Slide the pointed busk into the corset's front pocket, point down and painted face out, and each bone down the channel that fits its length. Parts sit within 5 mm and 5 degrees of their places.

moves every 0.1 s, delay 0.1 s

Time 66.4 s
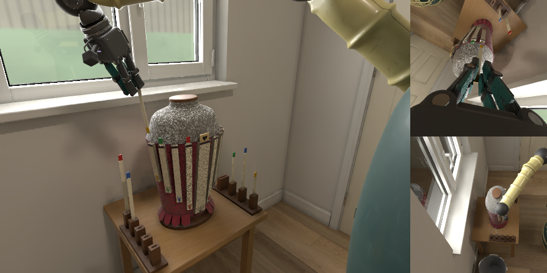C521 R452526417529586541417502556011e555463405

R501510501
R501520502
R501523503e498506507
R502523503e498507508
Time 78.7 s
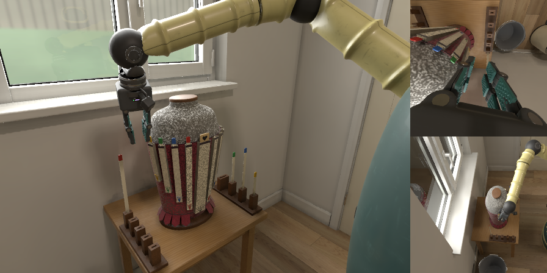C521 R452559413493596525409504459028e567473436

R468519528496486501500e486534514
R474524525497488501500e487531511
R485526514499493501500e491523507
R494523505500497501505e495515505
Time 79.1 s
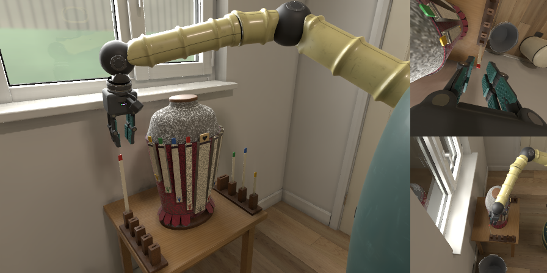C521 R438567425488598517420501440028e560488441

R499512501
R500504501
R500500501500500500497
R500500500
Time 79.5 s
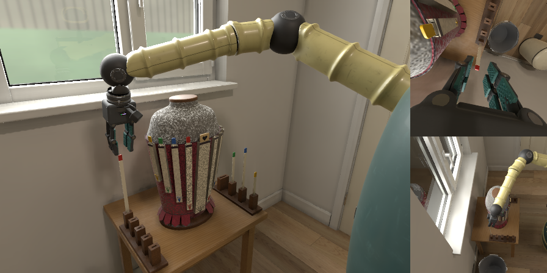C521 R436573426487598517421500438033e559492443

hold
hold
hold
R500512501500500500497
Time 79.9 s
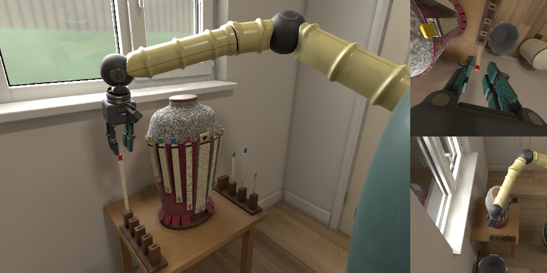C521 R436573426487598516421500438030e559492443

R499524501500500500495
R498527501e495513503
R499521501e496512504
R500512501
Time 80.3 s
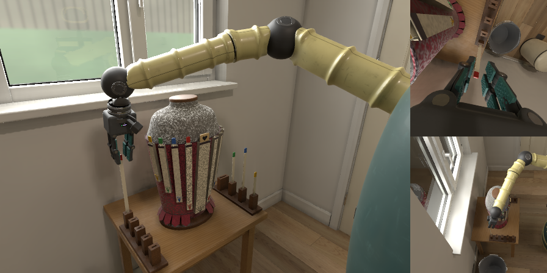C521 R436583426487598516421500438025e557496443

hold
hold
R501500500500500500475
hold
hold
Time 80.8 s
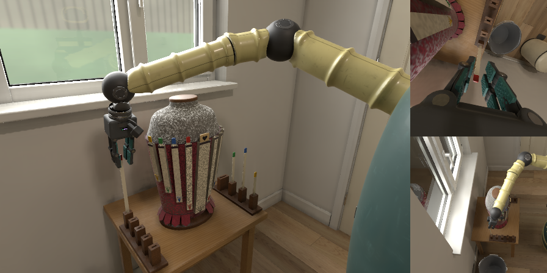C521 R436585427487598516421500438025e557497444

hold
hold
hold
R500486499
R500471499e505488497
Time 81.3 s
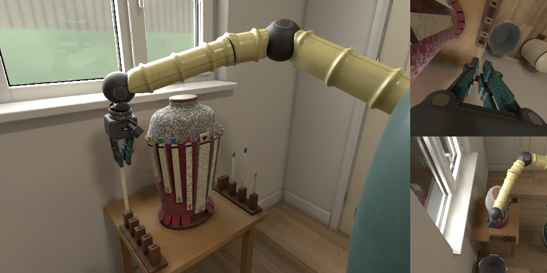C521 R436585427487598516421500438011e557497444

R500461499e506485496
R501459500e506483495
R503457498e508482496
R507457494501499500500e511479496
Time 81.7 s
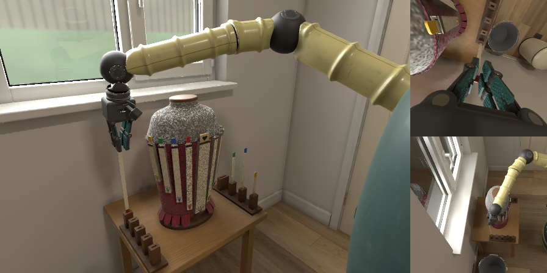C521 R436569427487598516421500438011e559491442

R514456489501498501500e516474497
R521456485500497501500e522472499
R524454483500497501500e524473499
R524455482500497500500e523475498
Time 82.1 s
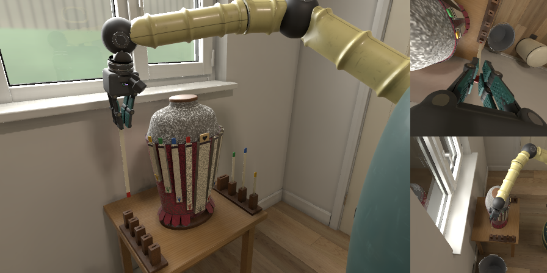C521 R442550422485597517423500436011e567480441

R523456482501497500500e523475498
R524457483501497500500e523476498
R527458484500497500500e525477498
R529458484500496501500e527478498
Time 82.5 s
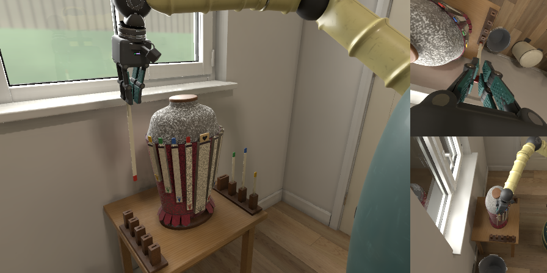C521 R452530415483597518426500432011e577468440

R531459485500496501500e530479500
R534462486500497500500e531481501
R537466489500497500500e534483503
R541470492501497500500e538485505
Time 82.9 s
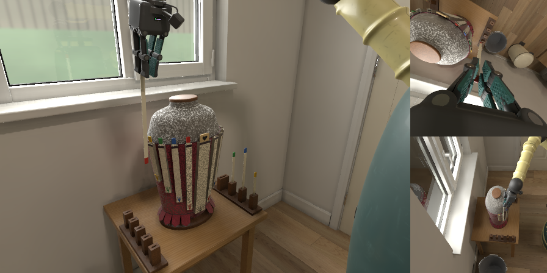C521 R466512408480597517430499428011e591459440

R546475496501497501500e541489509
R548480499500496501500e545492512
R549483505500496500500e546496513
R548483512500497500500e546500514
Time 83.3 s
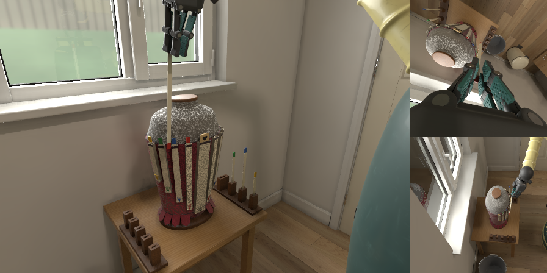C521 R486501406477596518434498425011e609453444

R545483520500497500500e546503515
R542483527500497500500e545507516
R536484533500497500500e541511516
R533485538501497500500e538513515
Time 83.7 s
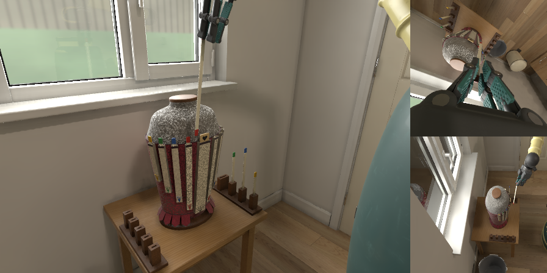C521 R506493414475595517438498421011e630454450

R530487541501497500500e536514515
R527492539501497501500e533515514
R517507527e522514512
R506521513e509512509
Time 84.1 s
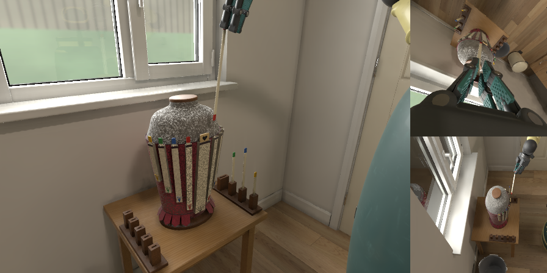C521 R520488431473595516442498418011e647461457

R499520504
R498510501
R500503500
hold
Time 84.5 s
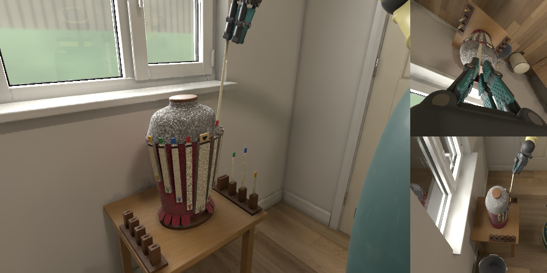C521 R521494435473595517442498418011e649464460

R499501499
hold
R500500500500499500500
R500500500
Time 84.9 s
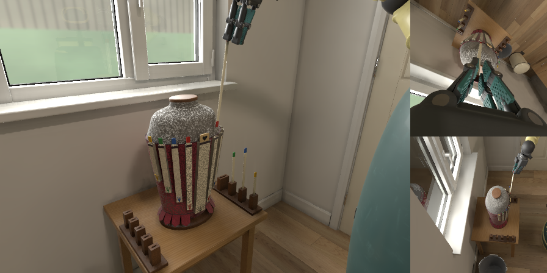C521 R521495435473595517442498418011e649464460

hold
hold
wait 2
R499500499
hold
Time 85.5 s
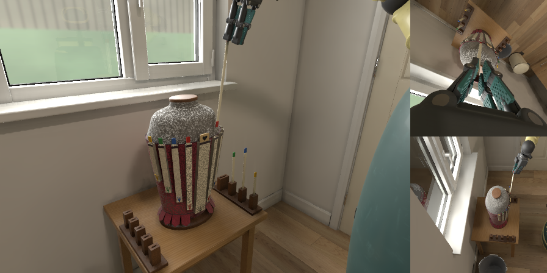C521 R521495435473595516443498418011e649464460

hold
hold
R500509501500501500500
R500519501501501500500
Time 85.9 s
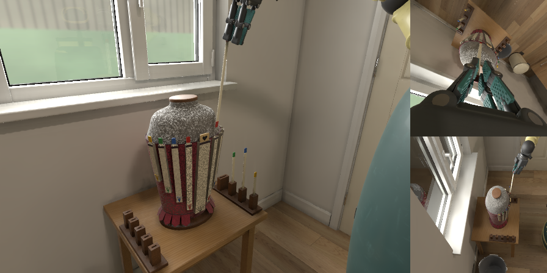C521 R521495435473595516443498418011e649464460

R499522501e501507506
R499521501e500509507
R498523501e500509507
R497527501e499509507
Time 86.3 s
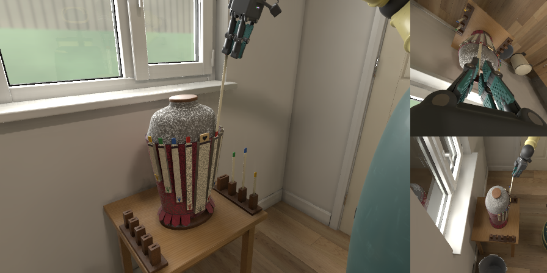C521 R520505435473595517442499418011e649467462

R496536502e497511509
R495544502e496514511
R495548503e495516511
R495549502e494516511
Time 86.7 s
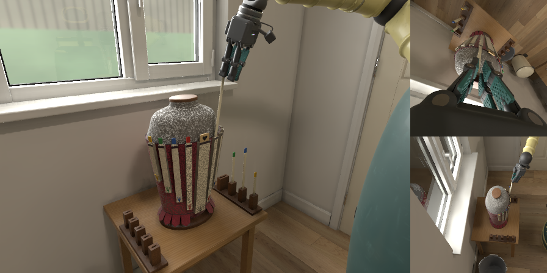C521 R519523436473595518442499418011e648472466

R494549502e493516511
R494550502e491517511
R495550502e491518511
R495549502e490516510
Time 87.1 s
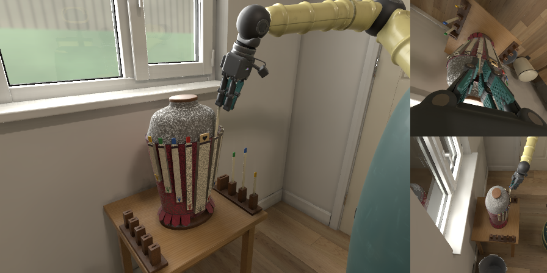C521 R516545437473595518442499418011e644479471

R496543502e490516509
R496536501e492515509
R497528501
R498519501
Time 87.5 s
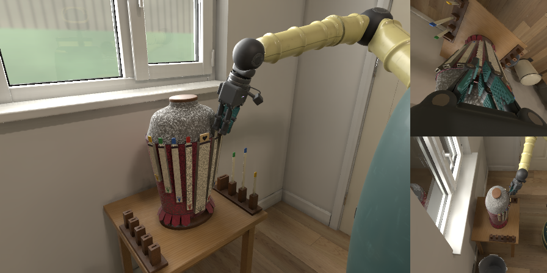C521 R515564438473595517442499418011e639486475

R499509500
hold
R500500499
hold
R500500499500500500515
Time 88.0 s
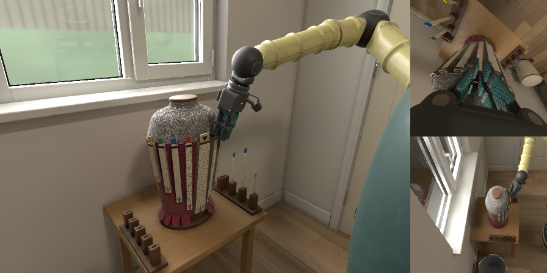C521 R514567438473595518442499418011e638488475

R500500500500500500510
hold
hold
R500497499
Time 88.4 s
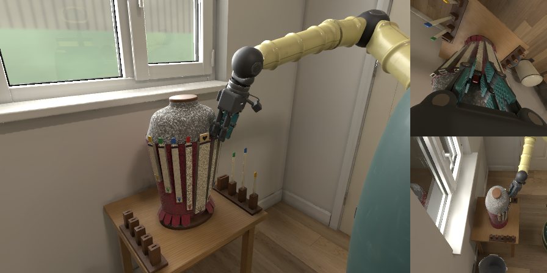C521 R514567438473595518442499418021e638488475

R503487497
R508478498500501500500e512494497
R518482508499504499500e522498499
R528495521498507498504e531504502
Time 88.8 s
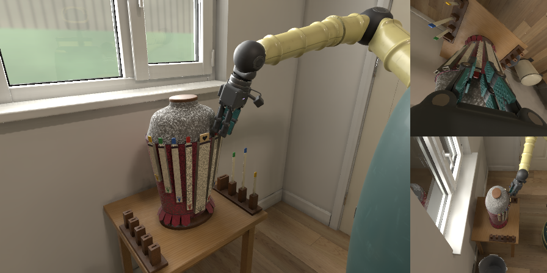C521 R516562438473595518442499419021e641486474

R531509530498509498500e533510504
R532519533499510498507e532515505
R531523534499511497500e531517505
R531524534499511497500e528517504
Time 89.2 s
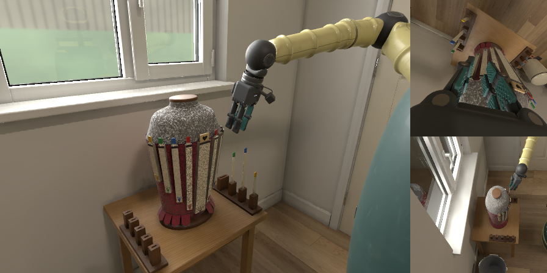C521 R529564449478596519432498427028e655490476

R527526530499509497500e524517504
R522530524499507498500e518517504
R514529515500505498500e509514504
R505523506500502499505
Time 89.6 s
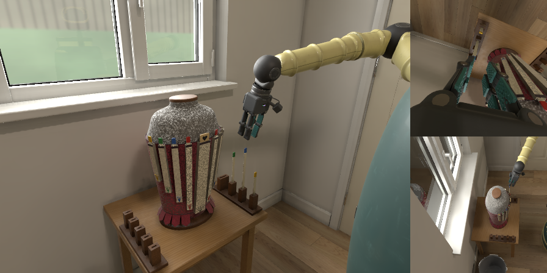C521 R541577463484597519422499437028e666498478

R500513500
R500504499
R500500499501500500497
hold
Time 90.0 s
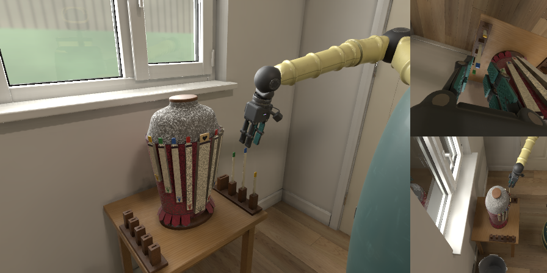C521 R543583464485597519421500438033e666501479

hold
hold
hold
R500512500500500500497
R500524500500500500495
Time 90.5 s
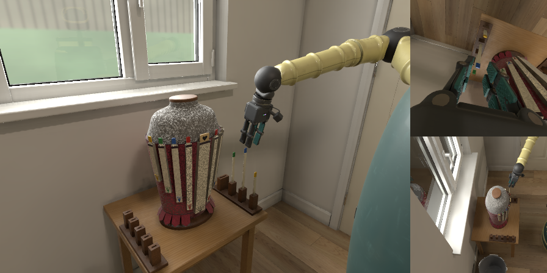C521 R543583464485597520421500438030e666501479

R500526500e496512505
R500521499e497511505
R501512499
hold
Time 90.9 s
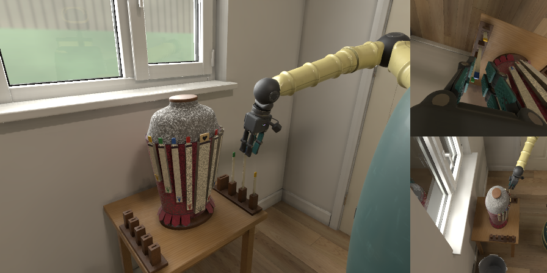C521 R543594464485597520421500438025e664505481

hold
R499499500500500500475
hold
hold
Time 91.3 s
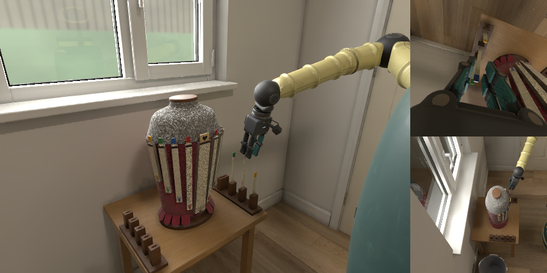C521 R543594464485597520421500438019e664505481

hold
hold
hold
R500486499
R500471499
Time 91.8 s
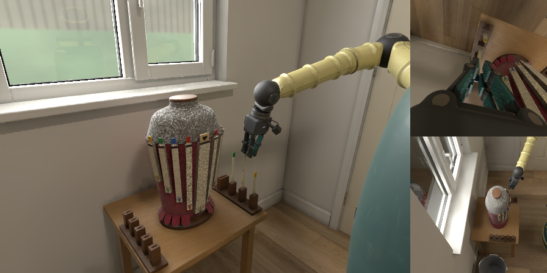C521 R543594464485597520421500438011e664505481

R500462499e508488494
R500458500e508487493
R499456499500499500500e507484492
R497454496500497500500e505483492
